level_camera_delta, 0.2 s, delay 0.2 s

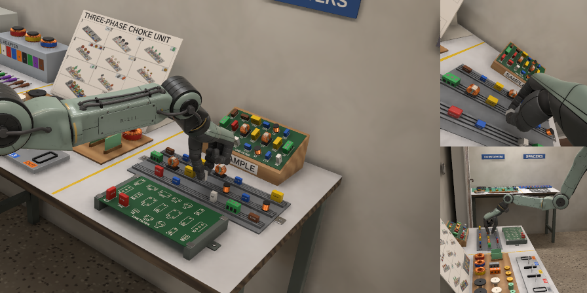R 32 574 1010, 3 100 3, 65 -4 76, 0, tips 20 42 148, 22 65 150, 8 52 81, -13 49 72. Base. Camera 628, 5 45 89, 99 -12 0

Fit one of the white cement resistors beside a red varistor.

R440477430500501500500t502517495i503483493m500501496r500501496 B500500500
